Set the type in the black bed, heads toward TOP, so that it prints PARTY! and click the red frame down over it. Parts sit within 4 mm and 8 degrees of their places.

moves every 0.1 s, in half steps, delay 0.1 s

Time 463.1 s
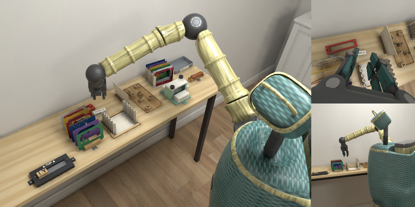C543 R449749535492589546598500518033e556659549

R551500591504470502500
R551500591504470502500
R550498588502470501500
R549498590503470499500
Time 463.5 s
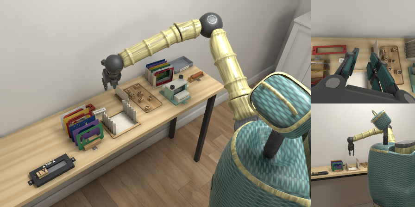C543 R460749555480588544592501540033e577665565

R551500591504470500500
R552500589504470502500
R551504587502472501500
R547522581502474501500
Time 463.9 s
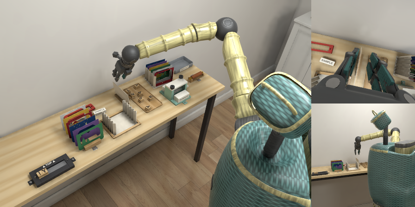C543 R471749575470587540580501560033e600676578

R539548568502478501500
R522576539502486501500
R505592513
R498592499
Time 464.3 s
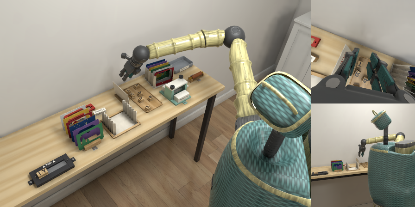C543 R477765587464586535571501571033e614692586

R499576493e486524507
R501550494
R502530496
R500514500
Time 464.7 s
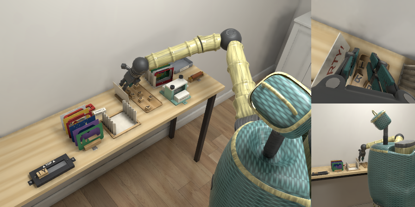C543 R477777586464586536571500570033e612695587

hold
hold
hold
hold
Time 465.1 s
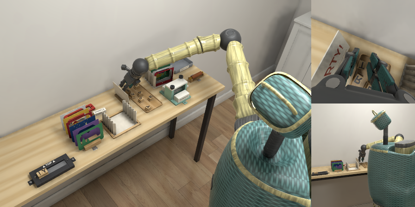C543 R477778587464586536571500570033e612695587

hold
hold
R501498498
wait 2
R503502503
R506508505500502500500
R506516505
